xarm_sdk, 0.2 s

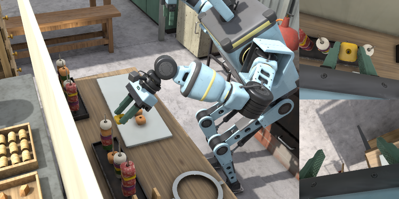R 363 -231 237, 0 0 -100, 0 100 0, 110. L 695 488 217, 69 15 -71, 22 -98 1, 37. Base. Camera 771 1260 848, -17 -79 -59, -98 20 2
right.set_servo_cartesian([363.2, -230.8, 236.6, 180.0, 0.0, 180.0])
right.set_gripper_position(850)
left.set_servo_cartesian([695.0, 487.7, 216.6, 179.0, -45.1, 13.3])
left.set_gripper_position(286)
base.move(0.0, 0.0, 0.0)

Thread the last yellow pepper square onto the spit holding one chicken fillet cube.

right.set_servo_cartesian([363.3, -231.2, 236.5, 180.0, 0.0, 180.0])
left.set_servo_cartesian([695.4, 491.9, 216.3, 179.2, -45.2, 13.2])
left.set_gripper_position(279)
base.move(0.2, 0.0, 0.0)
